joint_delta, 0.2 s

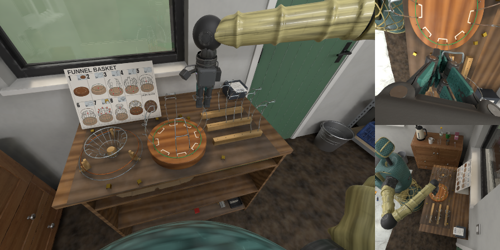R joints 131 45 63 120 -64 -80 -18, 602 -148 1100, 0 0 -100, 99 -11 0, 1. Torso joints 606. Base. Head -9 44. Camera 131 -14 1458, 71 -11 -70, -16 -99 0

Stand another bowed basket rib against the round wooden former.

R494501492506490513503499 B500500500
